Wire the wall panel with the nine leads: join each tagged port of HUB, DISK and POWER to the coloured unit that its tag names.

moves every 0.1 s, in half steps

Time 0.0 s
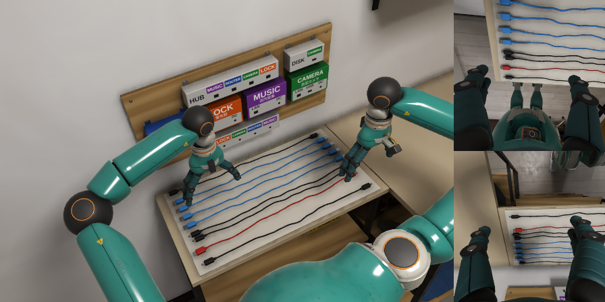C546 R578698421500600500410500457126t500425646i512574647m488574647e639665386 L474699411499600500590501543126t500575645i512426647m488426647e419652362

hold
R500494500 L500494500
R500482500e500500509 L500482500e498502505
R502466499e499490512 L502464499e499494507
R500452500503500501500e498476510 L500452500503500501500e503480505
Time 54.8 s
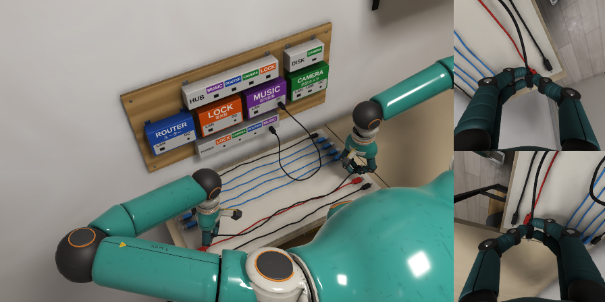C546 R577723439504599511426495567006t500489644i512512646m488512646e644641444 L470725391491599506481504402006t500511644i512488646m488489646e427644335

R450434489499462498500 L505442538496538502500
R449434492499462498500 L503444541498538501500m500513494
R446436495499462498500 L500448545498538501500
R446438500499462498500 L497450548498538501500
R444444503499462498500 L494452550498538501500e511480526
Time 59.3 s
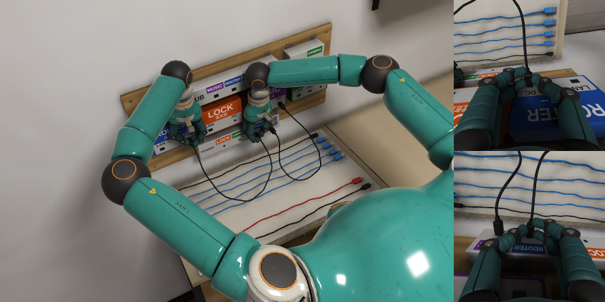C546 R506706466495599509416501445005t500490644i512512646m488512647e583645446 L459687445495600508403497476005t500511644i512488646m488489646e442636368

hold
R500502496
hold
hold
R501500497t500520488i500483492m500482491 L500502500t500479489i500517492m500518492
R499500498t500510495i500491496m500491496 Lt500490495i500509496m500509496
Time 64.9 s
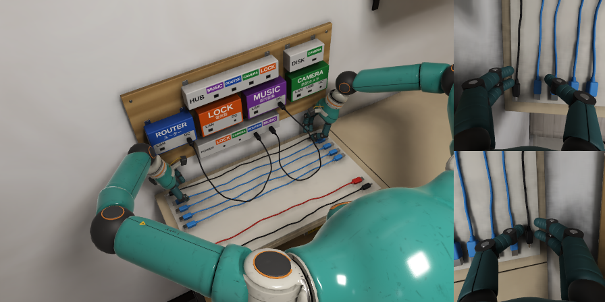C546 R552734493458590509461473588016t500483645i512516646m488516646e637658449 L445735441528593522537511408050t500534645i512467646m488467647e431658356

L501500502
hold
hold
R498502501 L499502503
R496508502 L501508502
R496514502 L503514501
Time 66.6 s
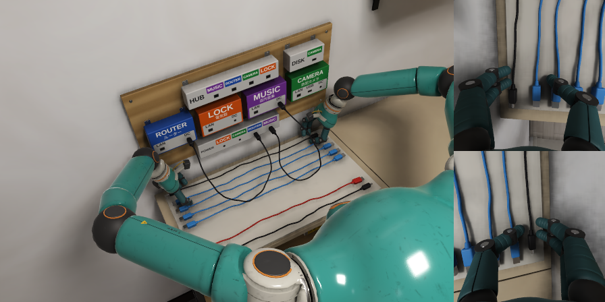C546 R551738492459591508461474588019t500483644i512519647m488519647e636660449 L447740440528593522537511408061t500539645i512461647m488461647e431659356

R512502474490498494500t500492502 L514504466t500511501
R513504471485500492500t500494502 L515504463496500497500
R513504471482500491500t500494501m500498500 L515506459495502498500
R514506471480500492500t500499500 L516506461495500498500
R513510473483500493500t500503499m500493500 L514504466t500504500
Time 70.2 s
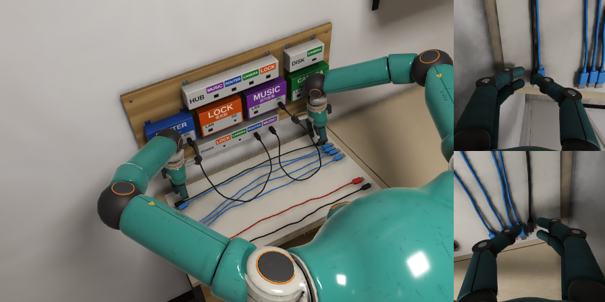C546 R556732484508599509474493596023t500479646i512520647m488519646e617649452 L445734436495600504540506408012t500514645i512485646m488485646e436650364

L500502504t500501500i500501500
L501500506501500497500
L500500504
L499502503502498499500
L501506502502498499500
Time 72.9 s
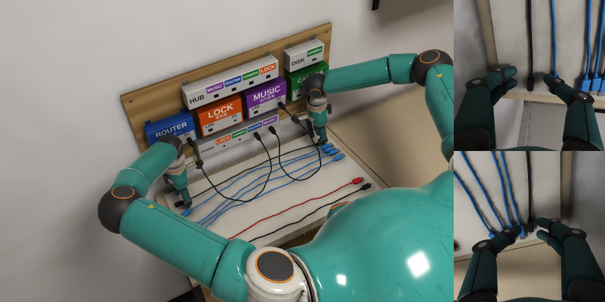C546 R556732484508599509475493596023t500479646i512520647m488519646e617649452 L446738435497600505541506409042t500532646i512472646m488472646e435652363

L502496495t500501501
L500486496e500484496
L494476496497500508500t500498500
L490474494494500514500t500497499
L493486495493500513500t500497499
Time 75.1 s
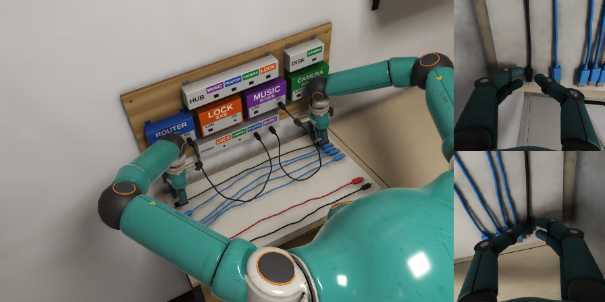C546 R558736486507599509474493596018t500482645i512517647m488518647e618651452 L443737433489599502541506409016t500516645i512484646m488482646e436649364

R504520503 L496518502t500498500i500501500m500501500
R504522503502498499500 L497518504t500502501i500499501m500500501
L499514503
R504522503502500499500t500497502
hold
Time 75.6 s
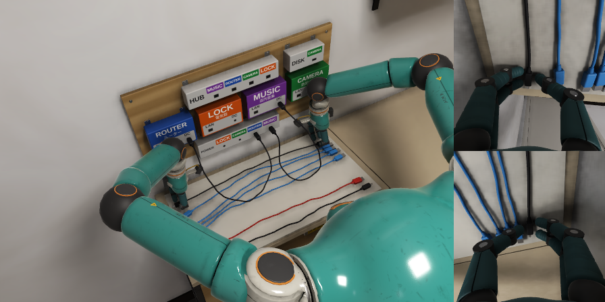C546 R558736486507599509473493596018t500483644i512517647m488518647e618652452 L443740433489599502541506409018t500518646i512483647m488483647e436652364

hold
Rt500496503
L500500504
Rt500495504 L499498507
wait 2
Rt500495503 L500500504
hold
R504522504t500494503
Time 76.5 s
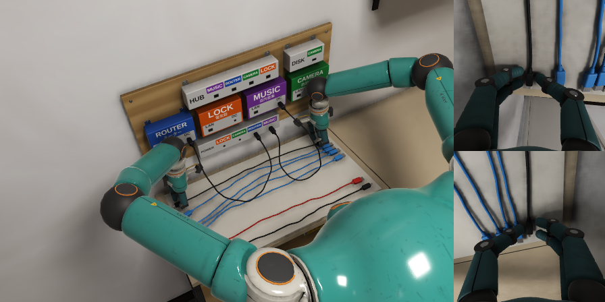C546 R558736486507599509473493596018t500482645i512517647m488518647e618652452 L443740433489599502541506409018t500518646i512483647m488483647e437652365

R504516503 L499494503
R503508501 L499488503
R500494500 L502476504
R496478497 L505466502
R493468495 L509464500
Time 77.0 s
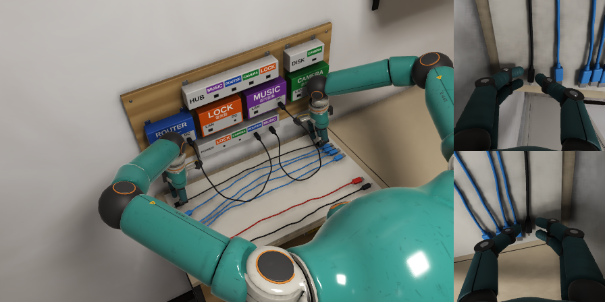C546 R557734486508599509473493596023t500477648i512517647m488518647e618650452 L443735434489599502541506409018t500518646i512483647m488483647e436649364

R492468493t500502499 L512468501
R493482495t500504498e493482499 L509484500
Re496490500 L503496501e504490503
Le503496505
Rt500501499
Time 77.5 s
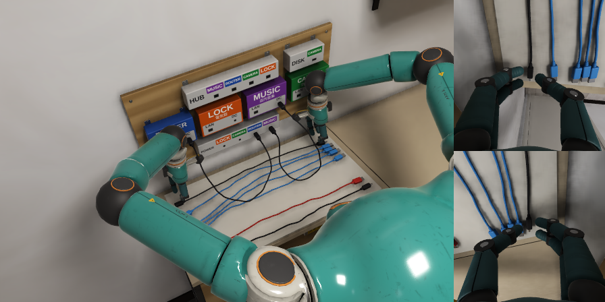C546 R556729485507599510473492596020t500480646i512517647m488518647e618647452 L445730434489599502541506409018t500518646i512483647m488483647e437646364

Lt500501500i500499500
R503510501 L497510499501500502500
R506520504 L495520498
R509530504 L494530496
R507534505 L491532496
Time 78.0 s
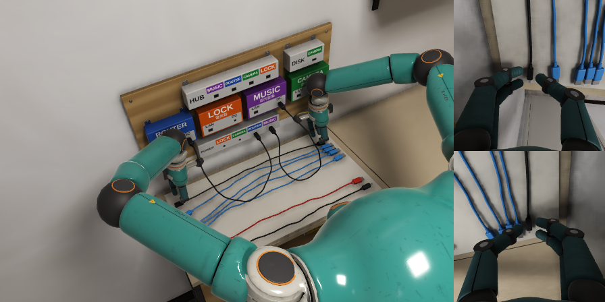C546 R557733486507599510473492596019t500481645i512517647m488518647e618649452 L444734434488599502541507409019t500519646i512482647m488483647e436648364

R506532504 L492530497
R504524503 L496524500
R504520503 L498518501
R504524503 L498514501
L499510503
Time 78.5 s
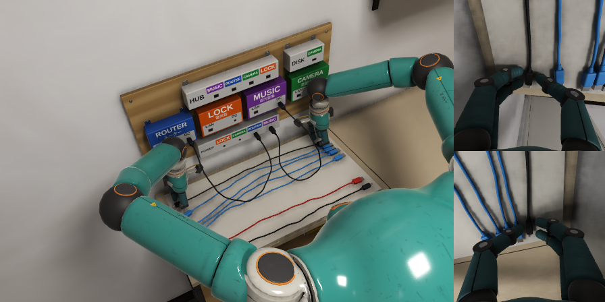C546 R558736486507599510473493596018t500482644i512517647m488518647e618652452 L443739433488599502540507409019t500519646i512482647m488483647e436651364

hold
Rt500498503
hold
Rt500497503
R503516505t500497503 L499494503
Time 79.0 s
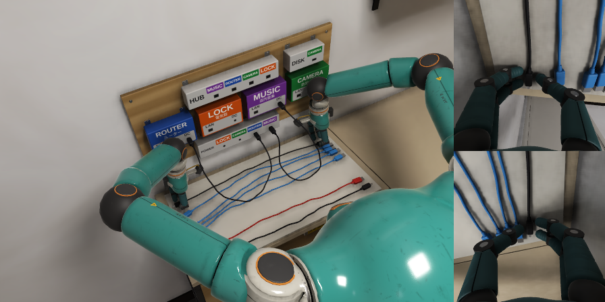C546 R558736486507599509473493596018t500483644i512517647m488518647e618652452 L443740433488599502540507409019t500519646i512482647m488483647e436652365

R502508504 L499486503
R501492502t500497503 L503474505
R499478498t500497502 L506464504
R493468495 L510462502
R489468492t500501499e496476497 L513466503e505478502
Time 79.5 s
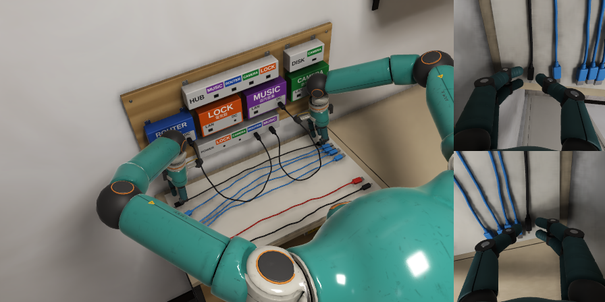C546 R557732486507599510473493596021t500479648i512517647m488518647e618649452 L444733434488599502541507409019t500519646i512482647m488483647e436648363

R491480496t500502498 L508482503
hold
hold
hold
hold
hold
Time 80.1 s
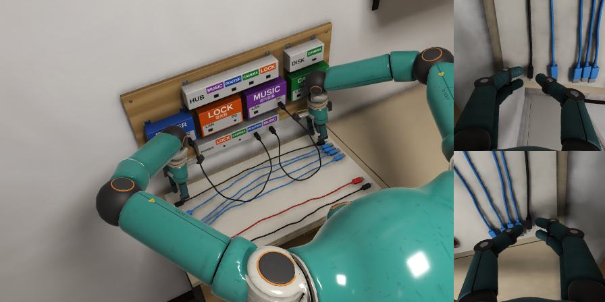C546 R556729485507599510473492596019t500481646i512517647m488518647e618647452 L445730434488599502541507409019t500519646i512482647m488483647e437646364

L501502497
L501504497
L501504497
hold
hold
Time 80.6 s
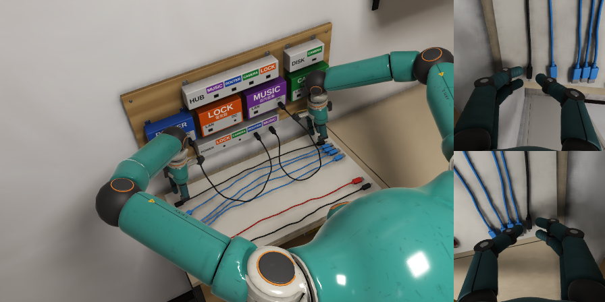C546 R556729485507599510473492596019t500481646i512517647m488518647e618647452 L445731434488599502541507409019t500519646i512482647m488483647e436646364

R496512502498500505500t500502500i500497500m500497500
R494522501496500511500t500503499i500497499m500497499
R495532503497498513500t500506498i500495498m500495498
R495536503496498511500t500502499i500498499m500498499
R496532502t500503499i500497499m500497499
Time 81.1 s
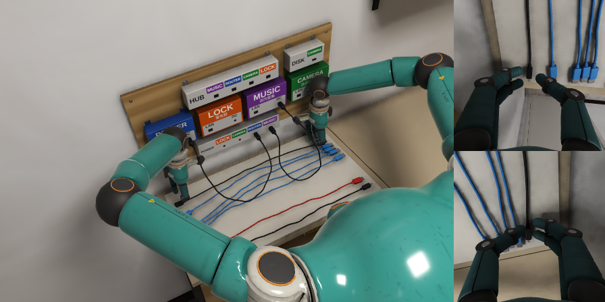C546 R555736486499600507473493596011t500485644i512514646m488514646e620652452 L445731434488599502541507409019t500519646i512482647m488483647e436646364

R498526501499500503500t500503499i500497499m500497499
R498516501
R500508500t500499501i500501501m500501501
R500502500t500501500i500500501m500499500
Ri500499500
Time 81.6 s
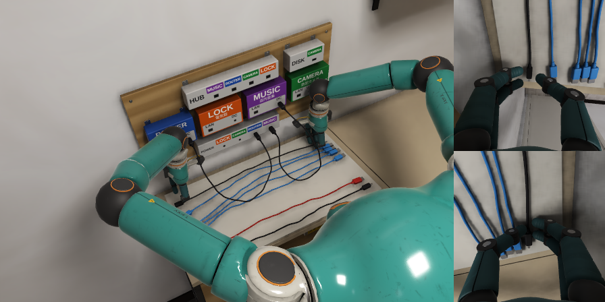C546 R554739486498600507473493596008t500487644i512512646m488513646e619654452 L445731434488599502541507409019t500519646i512482647m488483647e436646363

Rt500498501i500502501m500502501
hold
Rt500493501i500507501m500506501
R501500497t500487501i500512500m500511500
Rt500486501i500510500m500510500
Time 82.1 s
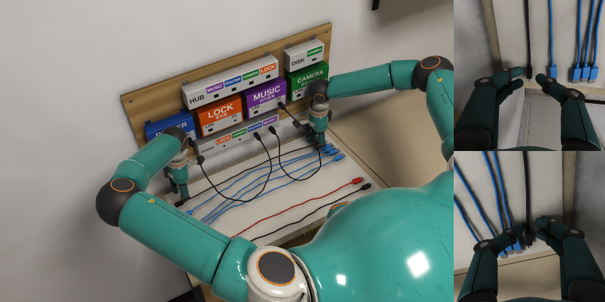C546 R554739485498600507473493596023t500480645i512520647m488519646e619654452 L445731434488599502541507409019t500519646i512482647m488483647e436646364

R503502496t500487500
R502502495t500491500
R502502495t500493500
R502502495
R501502493t500497501
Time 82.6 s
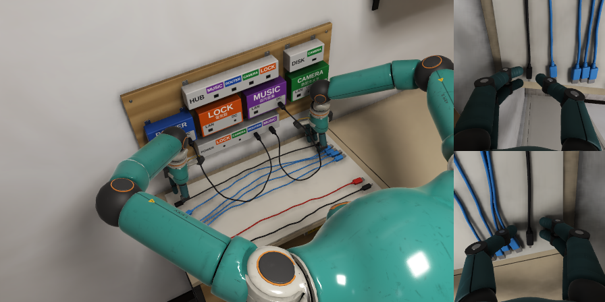C546 R555739485498600507473493596036t500471645i512524647m488524647e620654452 L445731434488599502541507409019t500519646i512482647m488483647e436646364

R501502493t500498501
R502502495t500499502
R503500496t500499502
R502486499t500499502
R501474502502500495500t500499501
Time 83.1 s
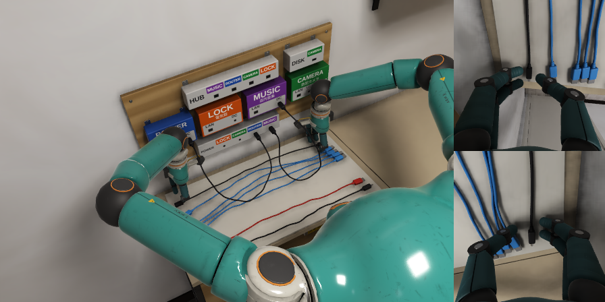C546 R555737483499600507473493596036t500471647i512524647m488524647e621653452 L445731434488599502541507409019t500519646i512482647m488483647e436647364

R504466507504500489500t500502500
R505468511504502485500t500503499
R504480509504502489500t500503499
R502494504
hold
L500500500
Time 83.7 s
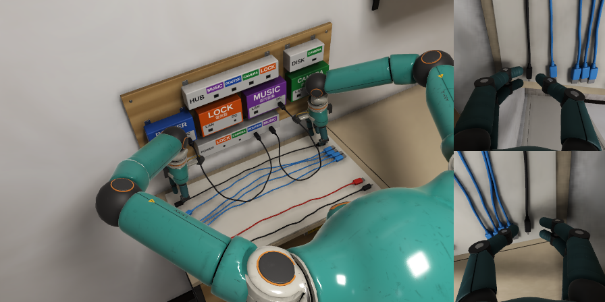C546 R556732485507599510473492596033t500474646i512524647m488524647e618649452 L445731434488599502541507409019t500519646i512482647m488483647e436646364

Rt500505500i500496500m500496500
R501502502i500495500m500495500 L497508499
R503506501t500505500i500495500m500495500e496496500 L495514498
R504510500499500498500t500505500i500495500m500495500 L492522497
R505510502497500499500t500504499i500498499m500498499 L490526498500498500500
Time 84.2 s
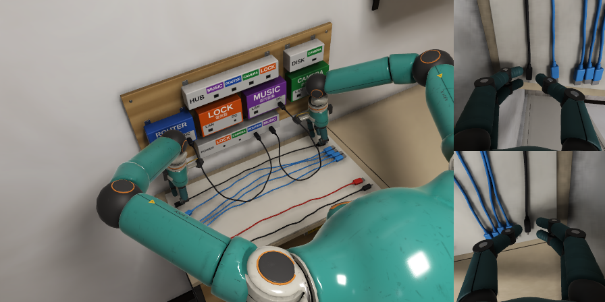C546 R557733485507599510473493596022t500480646i512519647m488519647e618649452 L444733433488599502540507409019t500519646i512482647m488483647e436648364

R507514501t500502500i500498500m500498500 L493526499
R507514501t500503499i500497499m500498499 L496518500
R505516502500502500500t500500501i500499500m500499500 L498514501
R505520502t500503499i500499500m500498500 L498514501
R503520501t500499501i500501501m500500501 L498512501
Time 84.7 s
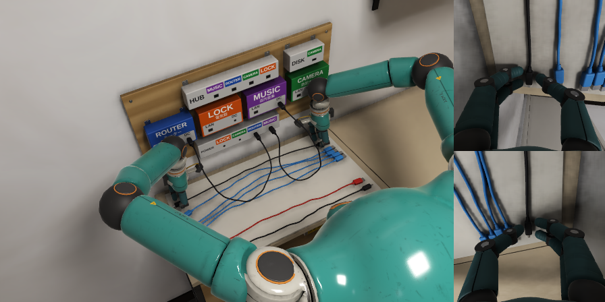C546 R558737486508599508474494596017t500483645i512516646m488517646e618651452 L443739433488599502541507409019t500519646i512482647m488483647e436651364

R501514502t500499500 L498508501
R500506500 L500504500
hold
hold
hold
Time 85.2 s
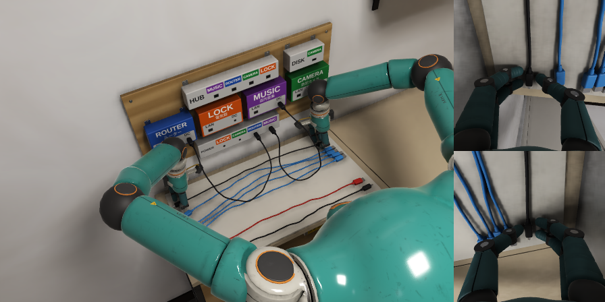C546 R559739486508599508474494596018t500482645i512518647m488517647e618652452 L443740433488599502541507409019t500519646i512482647m488483647e436651364

hold
hold
L500498500
hold
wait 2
R500504500t500505500i500494500m500494500 L498504501t500494500i500506500m500505500
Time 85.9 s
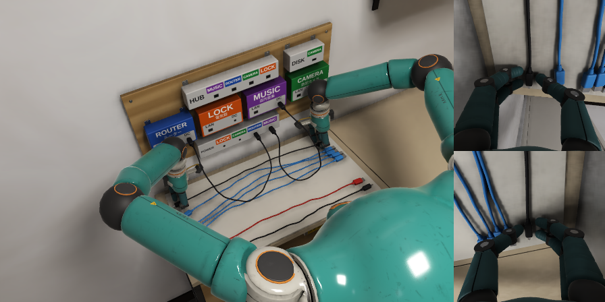C546 R559739486508599508474494596018t500482645i512518647m488517647e618652452 L443740433488599502541507409019t500519646i512482647m488483647e436651364

R500506500 L498506501500498500500
R500508500t500505500i500494500m500494500 L500508500i500506500m500505500
R501512502t500505500i500494500m500494500 L499510503500498500500t500494500i500506500m500506500
Rt500501500i500497500m500499500 L499510503500498500500t500495498i500504498m500504498
Rt500510496i500492496m500492496 Lt500485493i500511495m500511495
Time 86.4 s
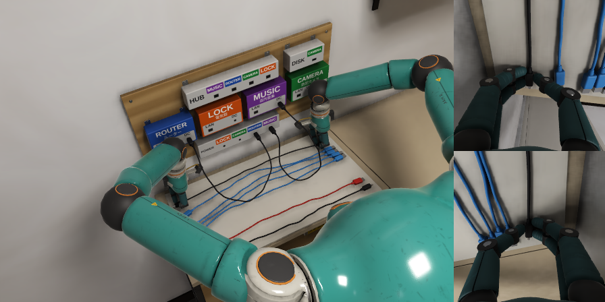C546 R559739485507599508474494596010t500485646i512512648m488512648e618653452 L443740433488599502543507410010t500514646i512487648m488487647e437652365

Rt500519490i500485492m500485492 Lt500477487i500518490m500517491
R501510502500498500500t500527485i500479489m500480489 L499508503t500474486i500520490m500519491
R501500502502494499500t500525486i500481491m500481491 L500498504503506501500
R503490496502488499500t500524487 L506488499503512501500t500476487
R519480475500480500500 L524478477500520500500t500479489i500517493m500516493
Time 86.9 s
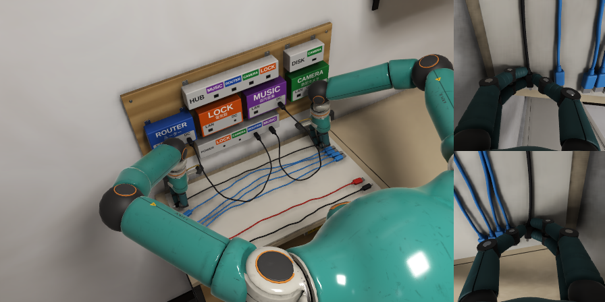C546 R559739485507599509469494595005t500487644i512510646m488510646e619652452 L443740433488599503539507408005t500512644i512489646m488489646e436651364

R538474450500472500500t500519491i500486493m500485493 L542474450500528500500t500484493i500513495m500512495e485466465
R546480426500468500500t500517492i500487494m500487494e564466486 L551482428500532500500
R546490412500466500500e563468482 L549488415500534500500t500484492
R543492407500466500500 L547492410500534500500t500483492i500514494
R541494403497466499500 L546494408498534501500t500481490i500516493m500515493
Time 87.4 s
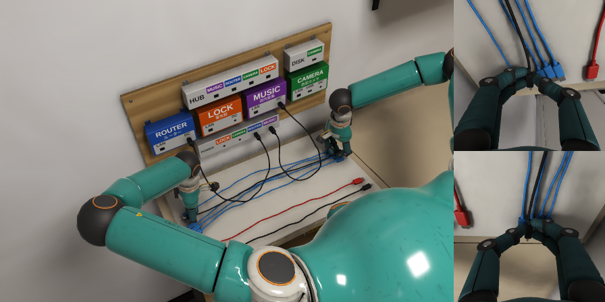C546 R570734466504599512443493582006t500487644i512510646m488510646e635645448 L455735414489599507511508401006t500512645i512489646m488489646e431644350

R540494402497466499500 L547498405497534499500t500483492i500514494m500513495
R539492407498466501500 L546494408499534498500
R536486415499464498500 L548490420500536500500
R530478429499464498500 L550482439498536501500e499484476
R516460465499464498500 L557468480496536502500
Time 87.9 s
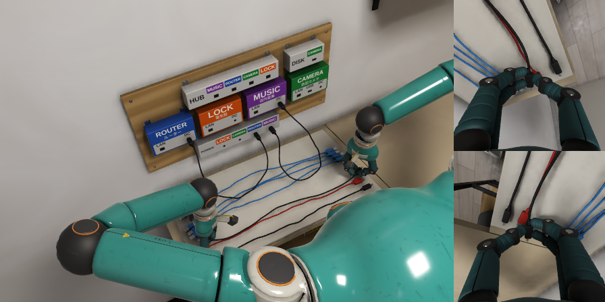C546 R579731444501599512421494562006t500487644i512510646m488510646e648642442 L467733393491599509481508402006t500512645i512489646m488489646e427641337

R503444496498462496500 L562456521496538502500
R495438516498462496500e508464485 L560450544496538502500
R491438527498462496500 L556450555496538502500
R487440533498462496500 L552456564496538502500
R486442538498462496500 L551466571496538502500
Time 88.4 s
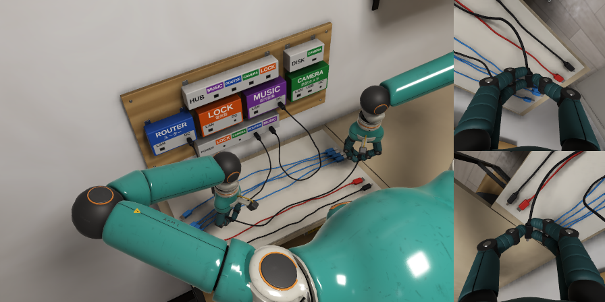C546 R579714446499599512404496527006t500487644i512510646m488510646e651634438 L484720403493599510445504417006t500512645i512489646m488489646e434635352

R483446542499462498500 L545474578498538501500e540486572
R480450546499462498500 L541478582498538501500
R481452547501462497500 L536480585498538501500
R480452550501462497500 L532480587498538501500
R478456551500462496500 L528482589499538503500
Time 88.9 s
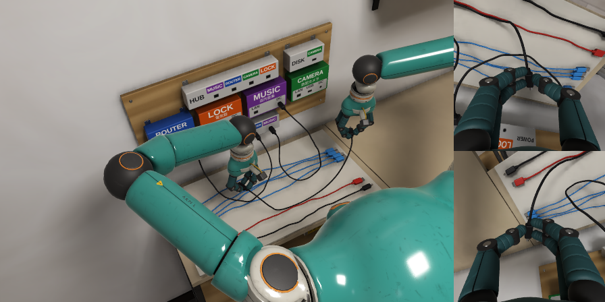C546 R574700458497599511400498492006t500487644i512510646m488510646e649631438 L495713425495599509419501441006t500512645i512489646m488489646e445634371

R477460552500460496500e473486509 L524482589499538503500
R478462554501460497500 L520480590499536503500
R478460554501462497500 L517480588499534503500
R477462556499464498500 L507486577500524500500
R476466559499466498500 L496492564500514500500
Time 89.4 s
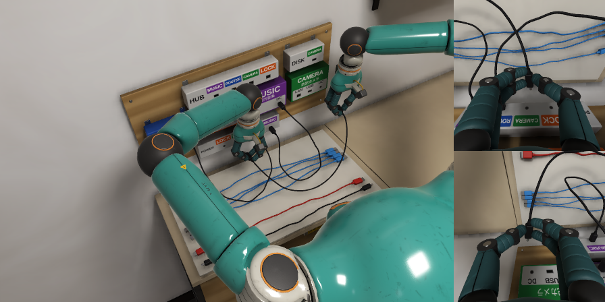C546 R568689473496599509409500458006t500487644i512510646m488510646e641629442 L500709448496600509405499468006t500512645i512489646m488489646e457637384

R476476555501476497500 L493496539
R478486546502488499500 L495500518
R487494529
R496498511
R499500503
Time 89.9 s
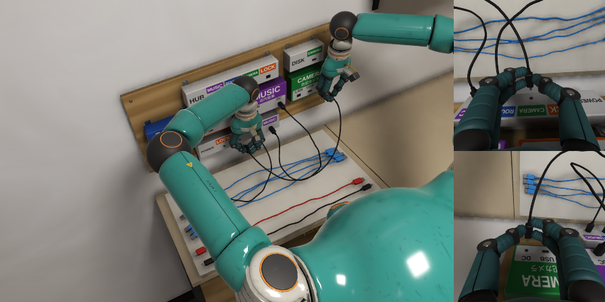C546 R563686483496599509415501447006t500487644i512510646m488510646e634629444 L499708454496600509404499471006t500512645i512489646m488489646e460639387

hold
hold
hold
hold
hold
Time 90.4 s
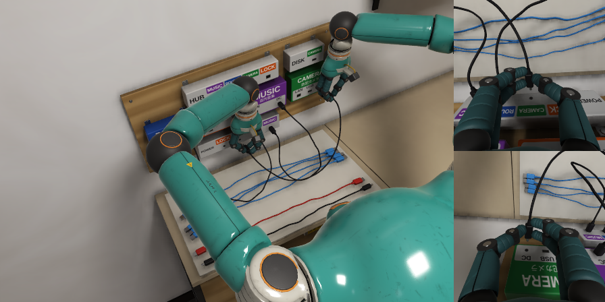C546 R563686483496599509415501448006t500487644i512510646m488510646e634629444 L499708454496600509404499471006t500512645i512489646m488489646e460639387

hold
hold
hold
hold
hold
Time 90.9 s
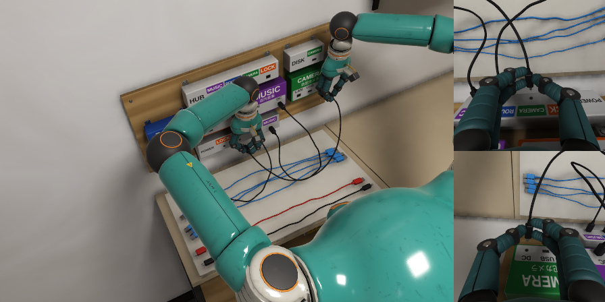C546 R563686483496599509415501448006t500487644i512510646m488510646e634629444 L499708454496600509404499471006t500512645i512489646m488489646e460639387

hold
hold
R497500508500498500500 L496500509501502502500e509492504
R494500519499496498500 L491498518499504503500e513496507
R492500524497494499500 L491498522498506501500
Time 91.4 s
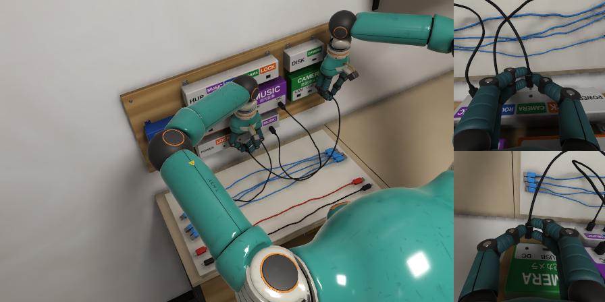C546 R563686484496599509415501447006t500487644i512510646m488510646e632630445 L498708455495599509404498471006t500512645i512489646m488489646e461638388

R490502525498494501500 L492500520498506501500
R492498520 L492498515
R495498512 L495498512
R496498509502500499500 L494498510503498501500
R494498510503500501500e491494500 L492498511
